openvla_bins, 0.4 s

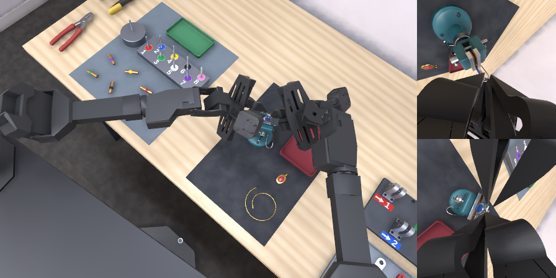R 167 -60 712, -30 -14 94, -39 -89 -25, 0. L 134 -64 713, 81 7 58, 33 -87 -36, 9. Camera 771, 4 -37 -93

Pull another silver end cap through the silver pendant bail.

128 127 128 129 128 128 0 130 129 129 128 128 128 34
